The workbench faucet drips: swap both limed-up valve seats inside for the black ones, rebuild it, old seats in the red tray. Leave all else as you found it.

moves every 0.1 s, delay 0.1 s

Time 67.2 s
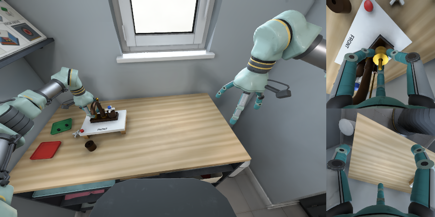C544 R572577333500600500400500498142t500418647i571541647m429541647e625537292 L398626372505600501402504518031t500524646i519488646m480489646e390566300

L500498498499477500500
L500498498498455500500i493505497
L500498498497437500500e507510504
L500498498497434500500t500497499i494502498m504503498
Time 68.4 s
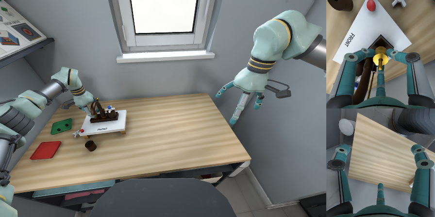C544 R572577333500600500400500498142t500418647i571541647m429541647e625537292 L398626372504600501401504514031t500523646i519488646m479489646e390566300

L500499499497438500500t500494498i491506496m509504496
L500499498497435500500t500496498i493504497m506503497
L500499498499469500500t500498499i497501499m502501499
L500499498501512500500t500501500i500499500m499500500
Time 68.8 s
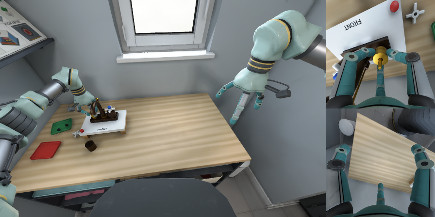C544 R572577333500600500400500498142t500418647i571541647m429541647e625537292 L398626372504600500409504459031t500524646i520489646m480488646e391568301

L500499498502549500500t500502500i501499500m498500500
L500498498503565500500t500500501i498501499m500501500
L500498498502553500500t500496499i494504497m506503498
L500498499502528500500t500492497i489506495m511505496
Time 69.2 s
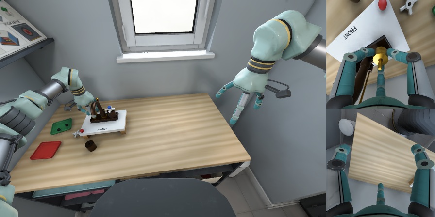C544 R572577333500600500400500498142t500418647i571541647m429541647e625537292 L398626372504600501400504499034t500525646i521488646m478488646e390567300

L501498499500491500500t500489495i485509493m515508493
L501498499499460500500t500493497i490507496m511505496
L501498498497438500500e507509504
L500498498497435500500t500495498i492504497m507504497
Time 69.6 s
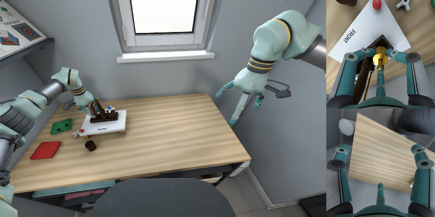C544 R572577333500600500400500498142t500418647i571541647m429541647e625537292 L398626372504600501400504493030t500524646i520489646m480488646e390566300

L500498498499469500500t500498499i496501499m502502499
L500498498501512500500t500501500i500499500m499500500
L500498498502549500500t500502500i501499500m498499500
L500498498503564500500t500501501i499501500m501500500
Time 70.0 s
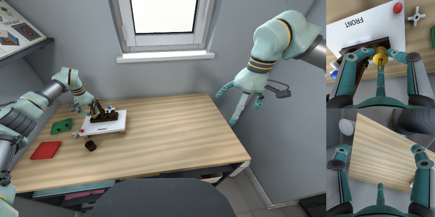C544 R572577333500600500400500498142t500418647i571541647m429541647e625537292 L398626372504600501404504473034t500525646i521488646m478488646e390568300

L500498499502552500500t500496499i494504498m506503498
L500498499501528500500t500492498i489507496m511506496
L500499498500492500500t500489496i485509493m515508494
L501498498499460500500t500493498i489507495m511505496
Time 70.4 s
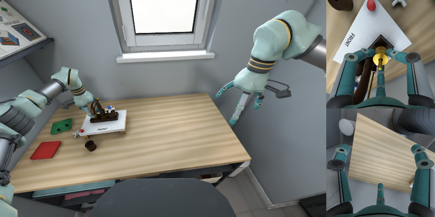C544 R572577333500600500400500498142t500418647i571541647m429541647e625537292 L398626372505600500401504512030t500524646i519488646m479489646e390566301

L500498498498438500500t500494498i491506496m509504497
L500499498497435500500t500496498i493504497m506503497
L500499498498469500500t500499499i498501499m502501499
L500499498500512500500t500501500i500499500m499500500
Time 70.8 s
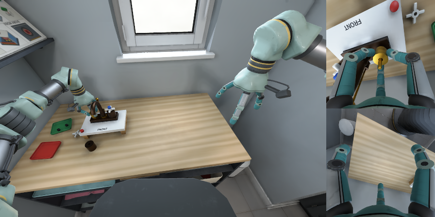C544 R572577333500600500400500498142t500418647i571541647m429541647e625537291 L398626372504600501410504456032t500524646i520488646m479488646e390568300

L500498498502549500500t500502500i501499500m498500500
L500498498503564500500t500501500i498502499m501500500
L500498499503552500500t500496499i494505497m506502498
L501499499502528500500t500492498i489507495m512505496e504501503
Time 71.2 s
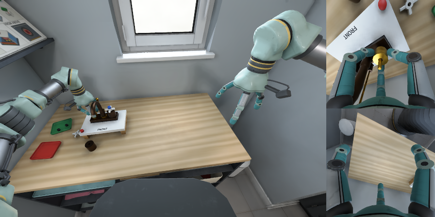C544 R572577333500600500400500498142t500418647i571541647m429541647e625537292 L398626372504600500400504499034t500526646i521487646m477488646e390566300

L501498499500492500500t500494499i491506497m509504497
L501498499498460500500t500494498i490507496m510504496
L500498498497438500500t500493497i489507495m510505496
L500499498497435500500t500495498i492504496m507504497
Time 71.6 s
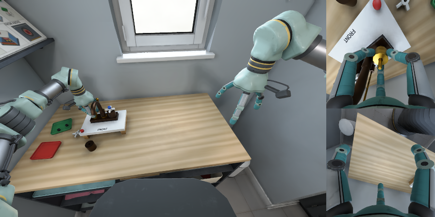C544 R572577333500600500400500498142t500418647i571541647m429541647e625537292 L398626372504600501400504493031t500524646i520489646m480488646e390567300

L500499498499469500500t500499499i497501499m502501499
L500498498501512500500t500501500i501500500m499500500
L500498498502549500500t500502500i502499500m498499500
L500498498503565500500t500500501i498501499m501500500
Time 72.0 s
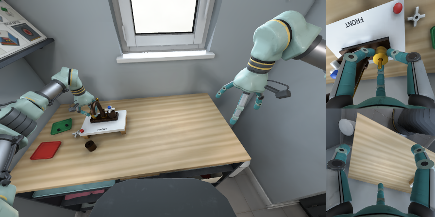C544 R572577333500600500400500498142t500418647i571541647m429541647e625537292 L398626372504600501406504465033t500525646i521488646m478488646e390568300

L501498499502553500500t500496499i493504498m506503498
L501499499502528500500t500492497i488507495m512506495
L500499499500491500500t500491497i488508495m513506495
L500498499499460500500t500493497i490507495m511505496
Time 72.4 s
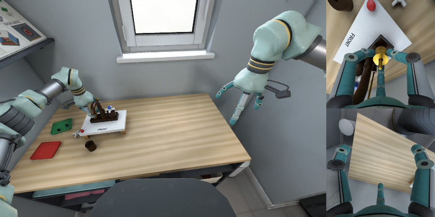C544 R572577333500600500400500498142t500418647i571541647m429541647e625537292 L398626372504600501401504512031t500524646i519488646m479489646e390566300

L500498498497438500500m510505496
L500498498497435500500t500495498i492505497m507504497
L500499498499469500500t500498499i497502499m502501499
L500498498501512500500t500501500i500499500m499500500e504503504
